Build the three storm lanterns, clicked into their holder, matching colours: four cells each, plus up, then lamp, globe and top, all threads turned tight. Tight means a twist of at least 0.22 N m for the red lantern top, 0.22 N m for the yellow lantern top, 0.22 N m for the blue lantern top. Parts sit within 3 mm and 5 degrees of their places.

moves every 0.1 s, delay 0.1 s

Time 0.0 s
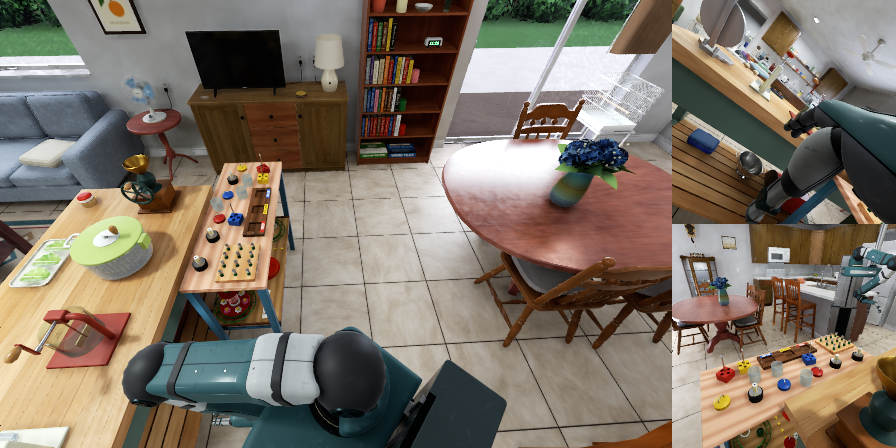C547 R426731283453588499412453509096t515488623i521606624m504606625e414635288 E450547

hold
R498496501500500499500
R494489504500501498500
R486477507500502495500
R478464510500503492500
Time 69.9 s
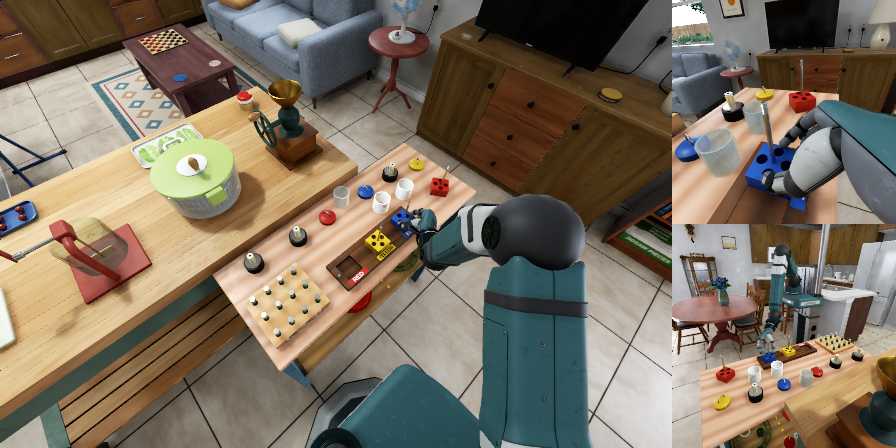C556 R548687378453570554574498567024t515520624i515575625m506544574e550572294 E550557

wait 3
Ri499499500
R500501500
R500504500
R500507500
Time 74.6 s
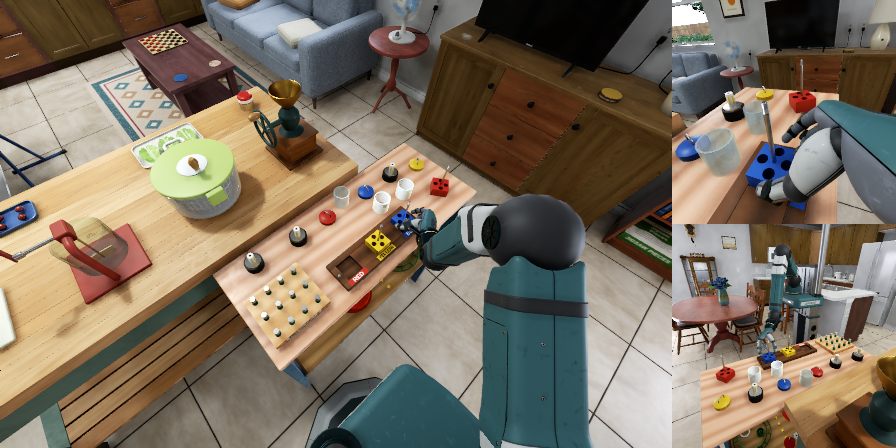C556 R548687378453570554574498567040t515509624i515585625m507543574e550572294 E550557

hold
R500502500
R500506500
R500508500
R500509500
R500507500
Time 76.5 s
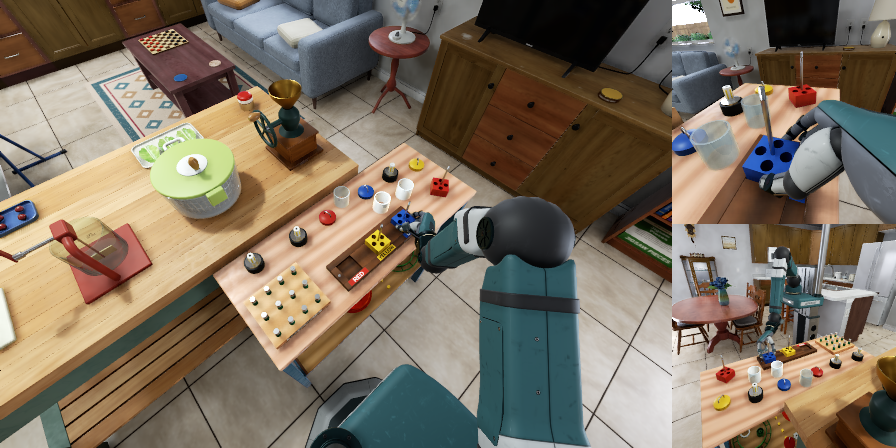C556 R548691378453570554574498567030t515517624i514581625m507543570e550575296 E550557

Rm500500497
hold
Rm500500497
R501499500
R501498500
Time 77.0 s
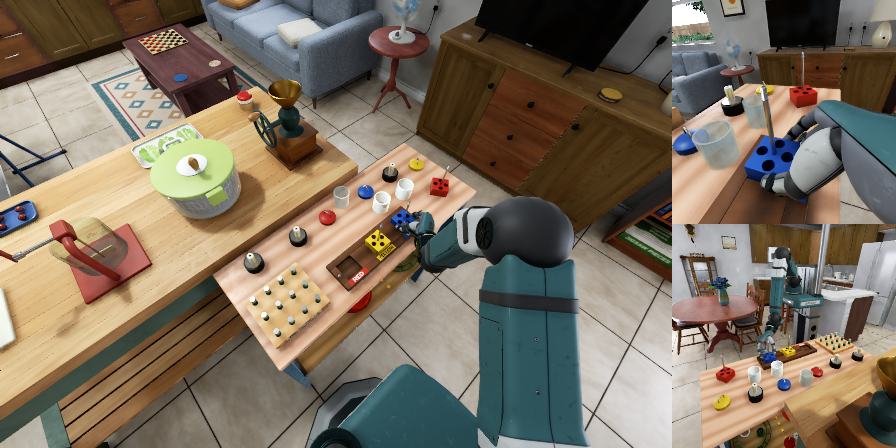C556 R547690378453570554574498568030t514518624i514582625m507543566e550575296 E550557

R501497500m500501498
R501496500
hold
hold
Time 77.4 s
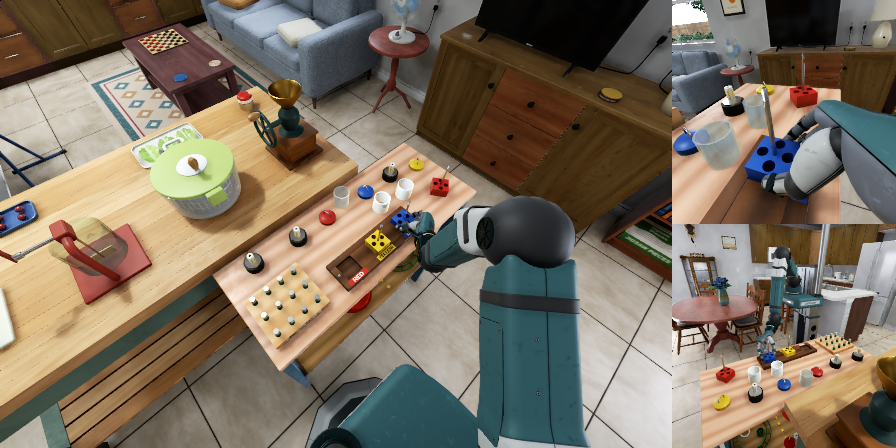C556 R547690378453570553574498568030t513518624i513582625m507544563e550574296 E550557

R501498499t503523495i504475496
R501500499t501500500i500500501
Rt500498500i500502500
Rt500496500i500504500
Rt500487499i500508499m500499503
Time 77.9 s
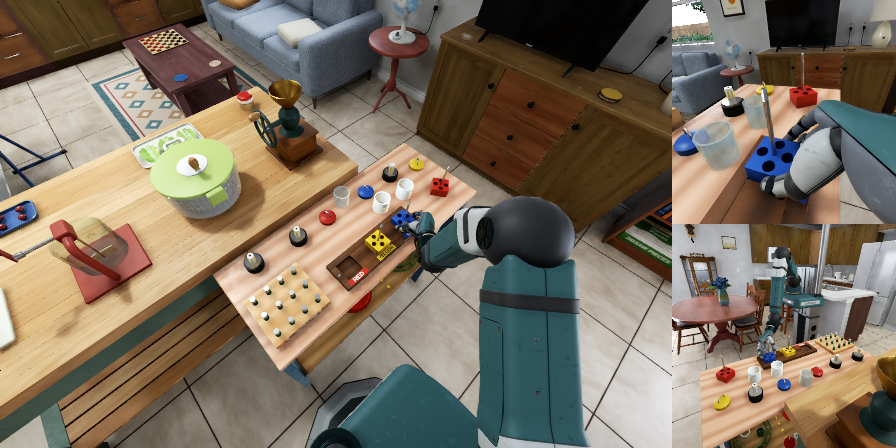C556 R548690378453570554574498567034t513515624i513585625m507544563e550575296 E550557

R500499500t501489500i501508500m500499506
R500493500t502494500i502502500m500500506
R500485500t502501500i502495500m500500506
R500477499i501494500m500500505
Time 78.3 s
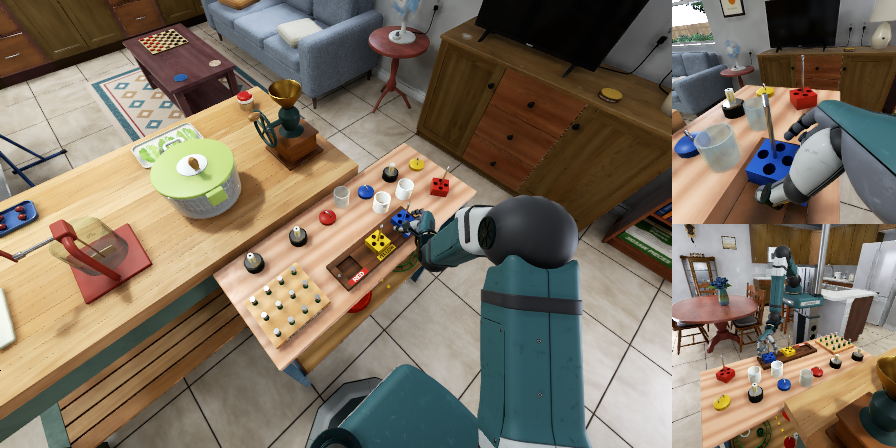C556 R548688378453570554574498567047t514505624i514591625m507544569e550574295 E550557

R500472499m499500504
R500469500
R500467501499499499500t500506500i500493500m500500502
R504462506497498497500t500513500i500487500m500500501
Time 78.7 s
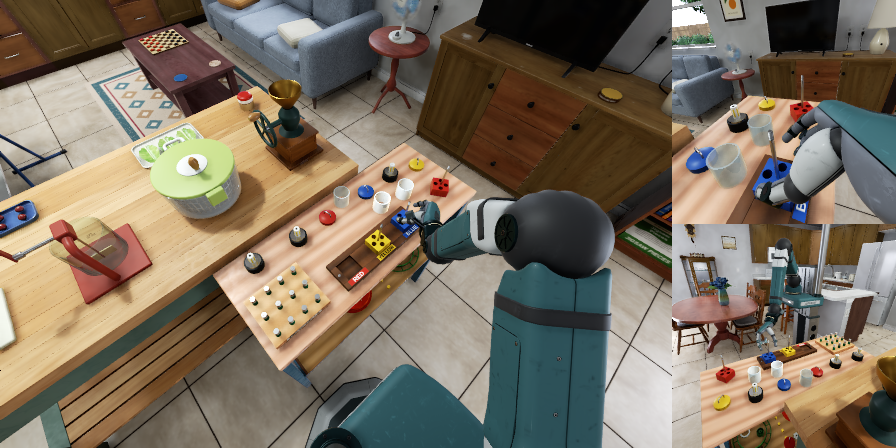C556 R548676378453570553574498568042t515507624i515586625m506544573e550564290 E550557

R509459511494497494500i500488500
R516465520490494489500t500510500i500488500
R522475527487491486500t500508500i500495500
R527487532486488484500t500508500i500495500
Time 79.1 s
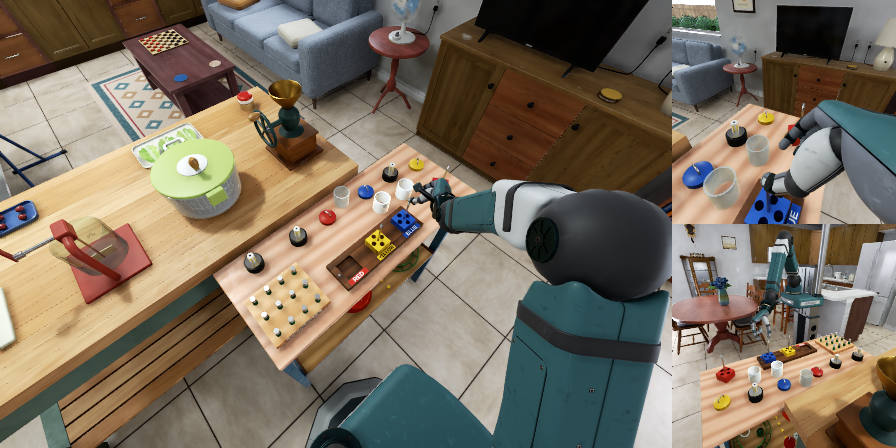C556 R553660385459581542568497573021t515521624i515571625m506543574e550555282 E550557

R529497534487486482500t501501500i501495499
R531502536489484482500t502514496i503480495m500500498
R531504536490483482500t500503499i500496499m501500500
R532505536492482483500t501518495i502485495m500500498
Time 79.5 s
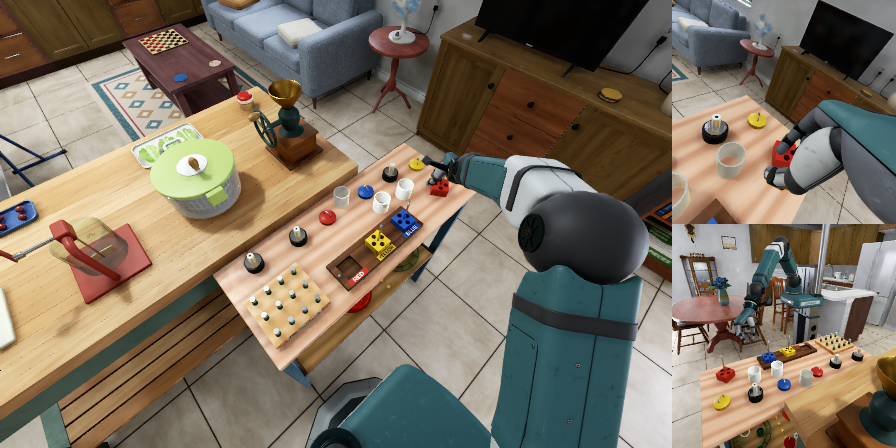C556 R566660399476596518549496587005t516531623i517558623m506543573e555562288 E550557

R532506536494482483500t499495502i498509503m500500501
R529505533496483484500t500505499i500496499m500500499
R526504529498484485500t499490503i498511503m500500501
R519503521499488489500m500500501
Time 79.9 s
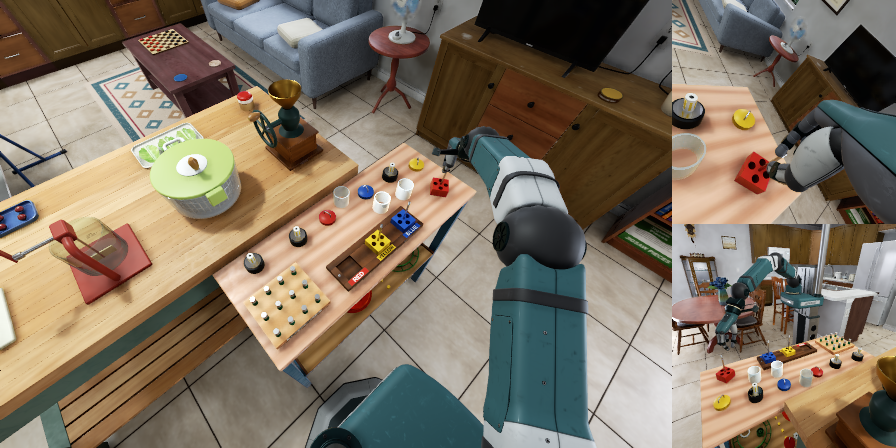C556 R581663414501600504521496598002t516534622i516558623m506543573e561588300 E550557

R512502514500493493500
R506499508501496496500
hold
R501499500
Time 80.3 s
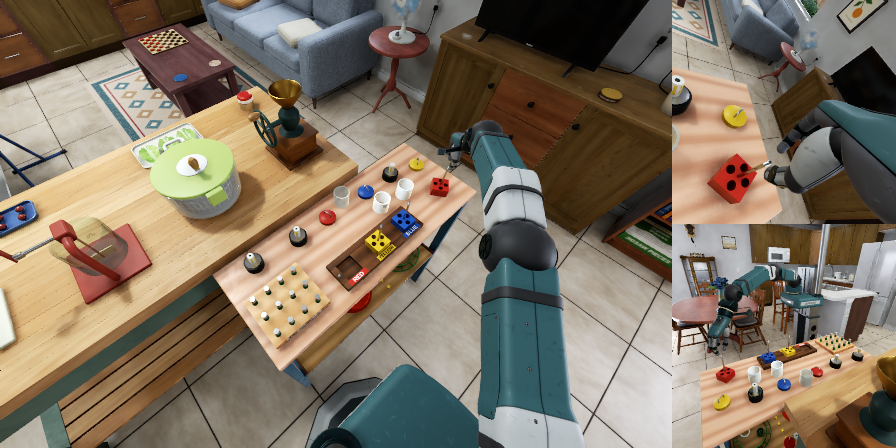C556 R584663418507600504513495599012t515527624i515566625m506543574e562597302 E550557

hold
R500501500t500505500i500496500
R500504500t500505499i500497499m500500499
R501507500500501501500t500504500i500496500m499500500
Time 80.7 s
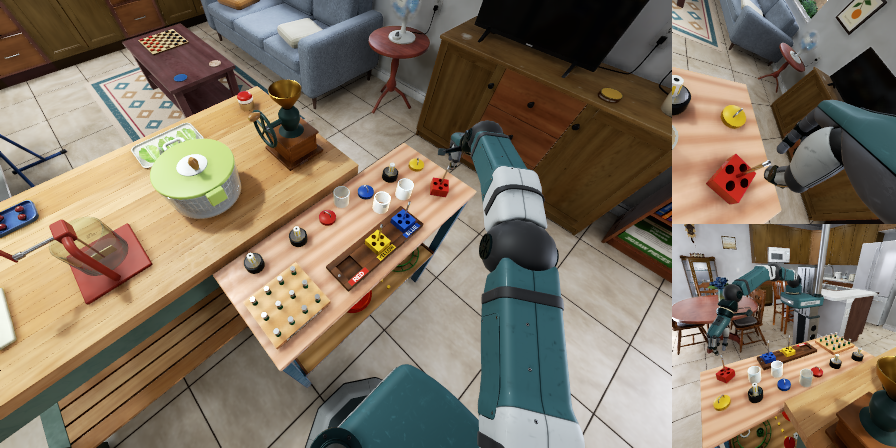C556 R584664418507600505513495599010t515529624i515564625m506543574e562596302 E550557

R501511501t500503499i500497499m500500499
R500513501t500501501i500499501m500500501
R500512500t500502500i500498500m500500499
R500509499t500502500i500498500m500500501
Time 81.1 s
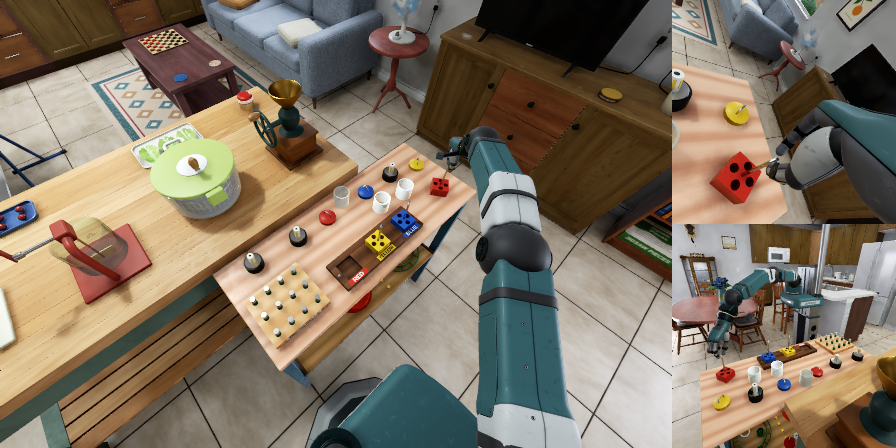C556 R585669419507600504514495599005t515533624i515561625m506543574e562600302 E550557

R500505499t500505500i501495500
hold
Rt500504500i500496500
Rt500504500i500495500
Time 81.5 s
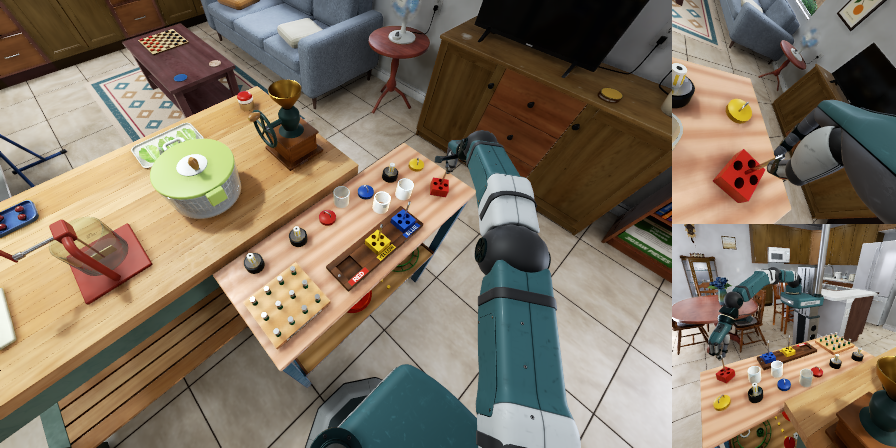C556 R584671418507600504514495599000t515537624i516557626m506543574e562601302 E550557

Rt500504500i500499500
Rt500502499i500497499m500500499
Rt500503498i501496498m500500497
R500499500t500505498i501493498
R498497500500498499500i501494499m500500497
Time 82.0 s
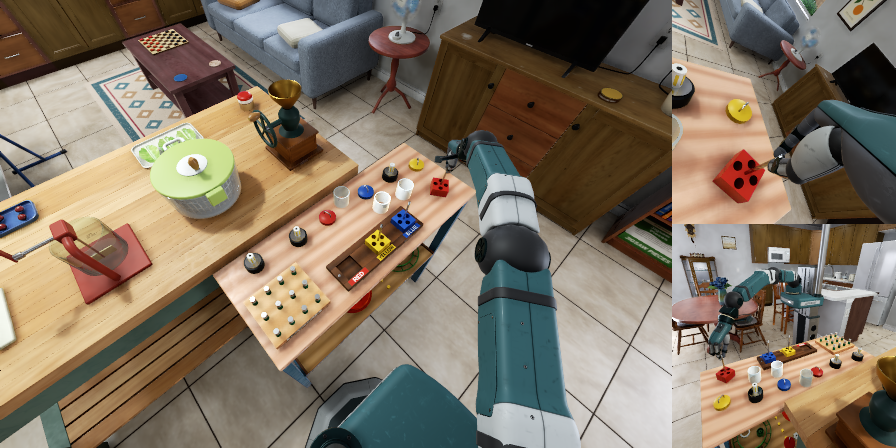C556 R584670418507600504514495599000t515538624i516555625m506543573e562601302 E550557

R496494499500496497500m500500497
R495495499500490492500
R495498499499484487500
R495499499500482485500
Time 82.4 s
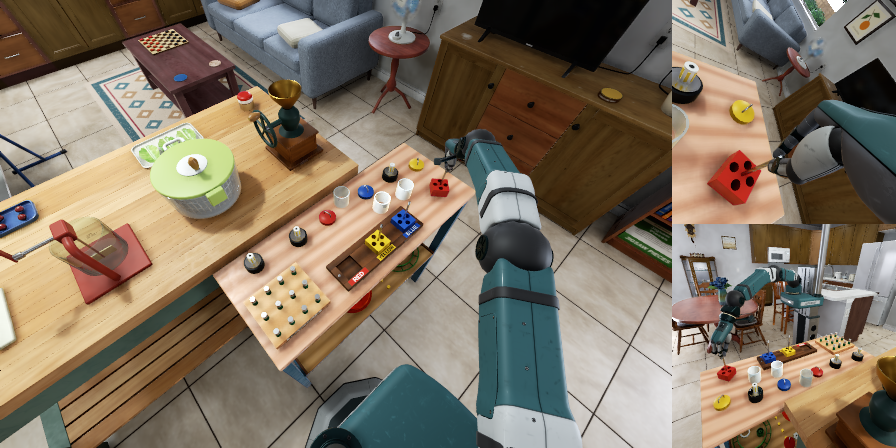C556 R583669418515599505503494600000t515538624i516555626m506543569e561598302 E550557

R496500498501483485500
R497500497502485486500
R497500498502488489500
R498500499501494494500
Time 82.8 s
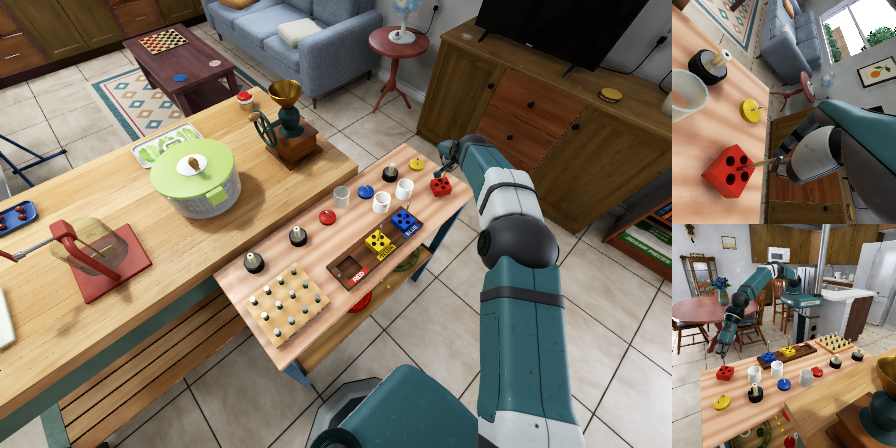C556 R582669418534593513477495597000t515538624i516555626m506543569e559593301 E550557

hold
R500500500500500500500
hold
Rt501508498i501493497m500500499
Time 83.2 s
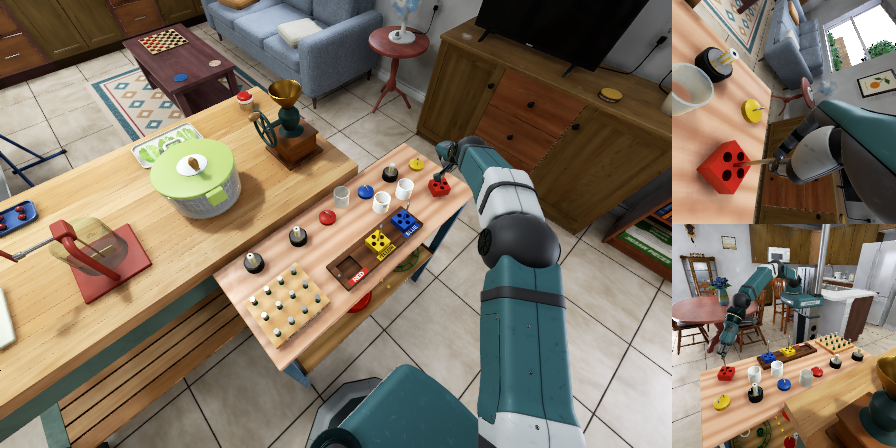C556 R582669418536592515474495596000t515538624i516555626m506543569e559591301 E550557

R501501500500502501500t502515495i502486494
R503502500499503503500t503523491i504478490m500501498
R504503500497503503500t504525489i505476488m500500497
R503502499495501502500t502519493i503482492m500500498
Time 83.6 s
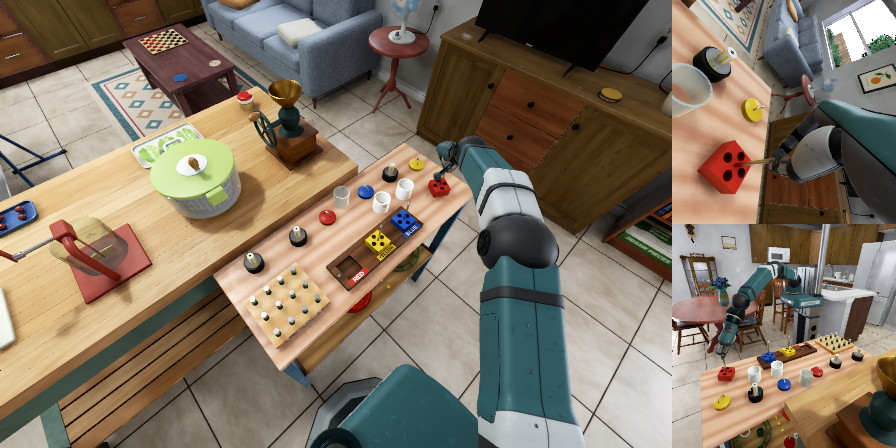C556 R583670418534593513476495597000t515539624i516553625m506544568e559593301 E550557

R502502499t501506498i501494498m500499501
R501502499t500498500i498502500m500500502
R501501500500500500500t501484501i495515501m500500504
Rt501474501i497526501m500500505
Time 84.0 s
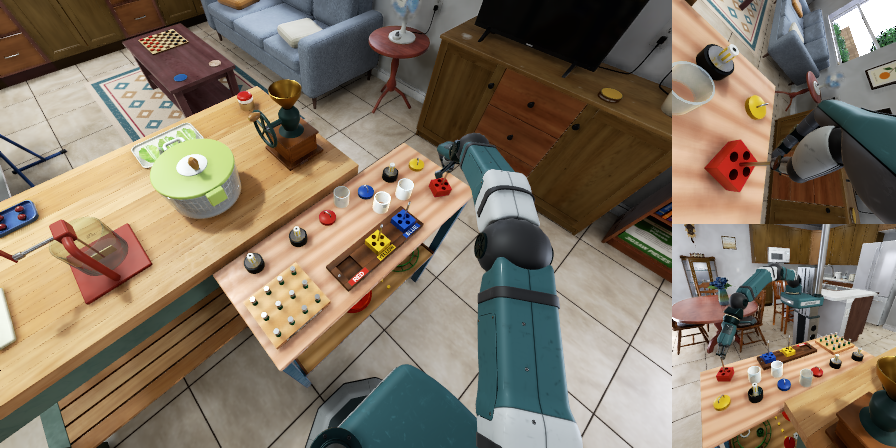C556 R583671418533594509477499597000t515537624i517555625m506544569e560596302 E550557

R500501500t500466500i498534500m500500505
R500502499t500474500i499526500m500500502
R498503499m500500502
R496504499501499499500
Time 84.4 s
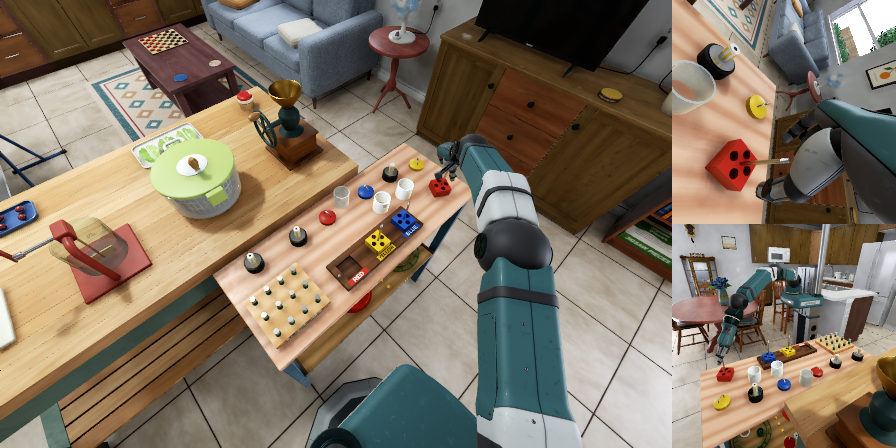C556 R583671417533594509477499597044t515506624i515588626m506543573e560596302 E550557

R494506498501498499500
R494506498501498499500i500501500
R496507498
R497508499500499499500
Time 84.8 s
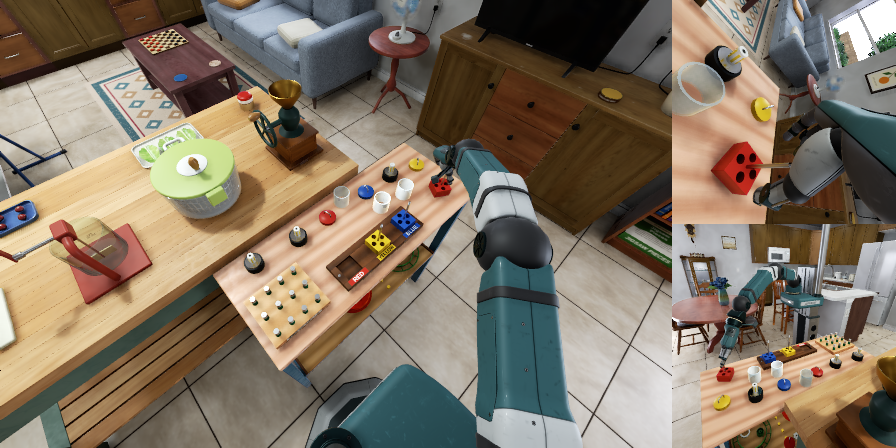C556 R581674417534593511475498597049t515503624i515590626m506543574e559595302 E550557

R497509500
R498509500
R500509500
R500509500
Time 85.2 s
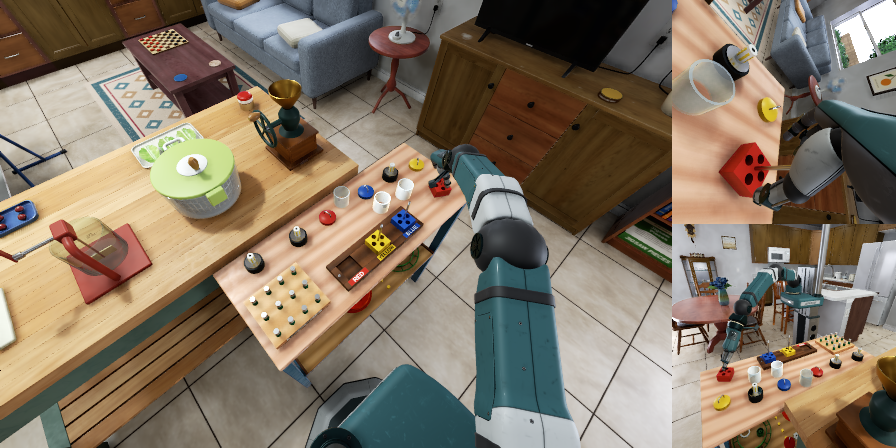C556 R580678417535593511474498596049t515503624i515590626m506543574e559596302 E550557

R500509499
R500509499
R500510500
R500510500
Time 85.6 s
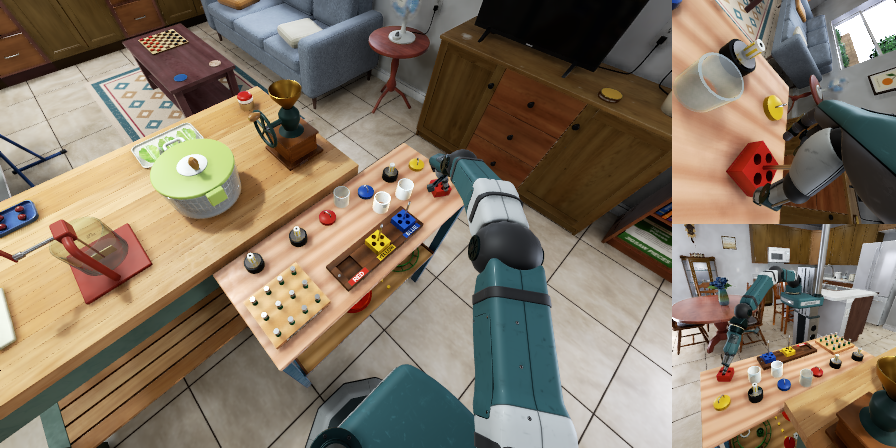C556 R580682417535593511474498597049t515503624i515590626m506543574e559599303 E550557

R500510500
R500509500
R500511500
R500513500
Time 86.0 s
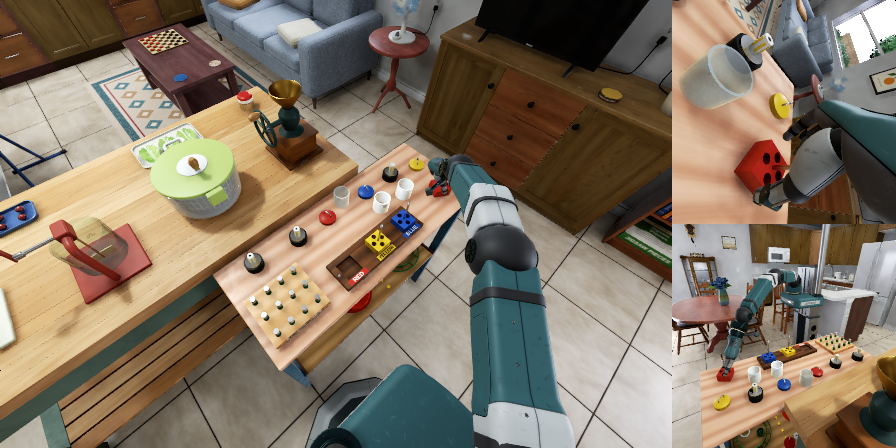C556 R580686417535593511474498597049t515503624i515590626m506543574e559602303 E550557

R500513500
R500512500
R500507500
hold
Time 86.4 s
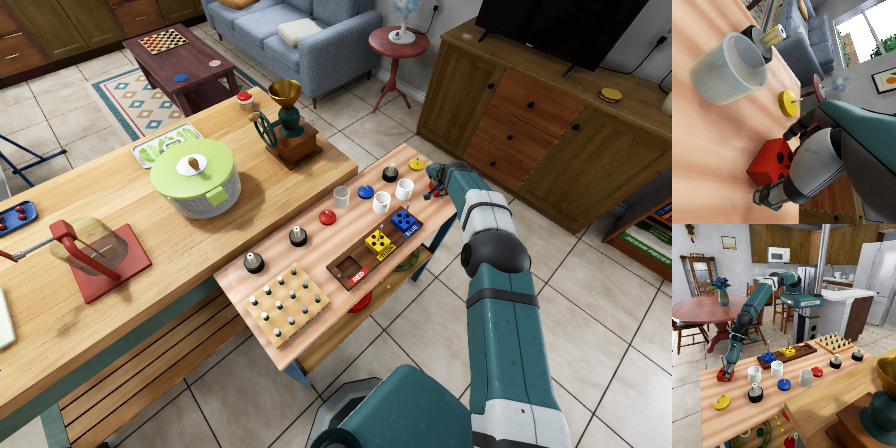C556 R580692417535593511474498597049t515503624i515590626m506543574e559607304 E550557

hold
R500500500500501501500
R501500501t500506500i500495500
R501500501500501501500t500503500i500499500
R500500500t500511500i500491500m500500498
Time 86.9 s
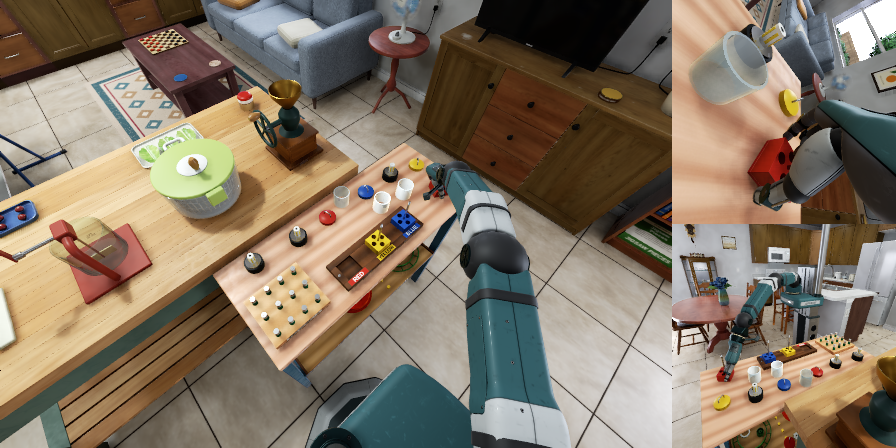C556 R580692417534593511475498597047t515504624i515589626m506543574e559608304 E550557

Rt500505500i500496500m500501500
R500500500t500504500i500496500m500500501
Rt500502500i500497500m500500501
Rt501512499i501488499m500500498
